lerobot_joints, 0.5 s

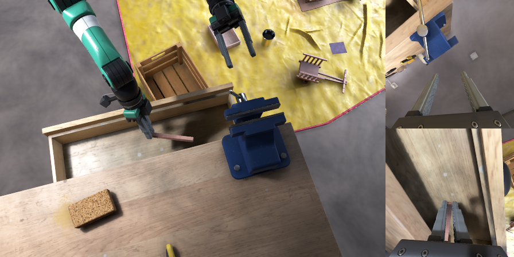R joints -20 1 76 -2 -53 -45, 341 -84 98, 40 11 -91, -85 42 -32, 12. L joints -2 -38 107 6 21 -34, 289 198 332, 100 0 0, 0 88 48, 52. Torso joints 512. Base. Camera 663 -9 1010, -31 6 -95, 25 97 -2
{"right_j1.pos": -20.0, "right_j2.pos": 0.9, "right_j3.pos": 76.3, "right_j4.pos": -2.2, "right_j5.pos": -53.0, "right_j6.pos": -45.4, "right_grip.pos": 15, "left_j1.pos": -2.0, "left_j2.pos": -38.4, "left_j3.pos": 107.3, "left_j4.pos": 5.7, "left_j5.pos": 21.1, "left_j6.pos": -33.8, "left_grip.pos": 65, "t1.pos": 511.6, "forward.pos": 0.0, "left.pos": 0.0, "turn_left.pos": 0.0}

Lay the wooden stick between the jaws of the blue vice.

{"right_j1.pos": -26.2, "right_j2.pos": -1.4, "right_j3.pos": 89.5, "right_j4.pos": -10.4, "right_j5.pos": -52.4, "right_j6.pos": -57.4, "right_grip.pos": 0, "left_j1.pos": -2.0, "left_j2.pos": -38.4, "left_j3.pos": 107.3, "left_j4.pos": 5.7, "left_j5.pos": 21.2, "left_j6.pos": -33.7, "left_grip.pos": 65, "t1.pos": 511.6, "forward.pos": -0.1, "left.pos": 0.1, "turn_left.pos": 0.0}
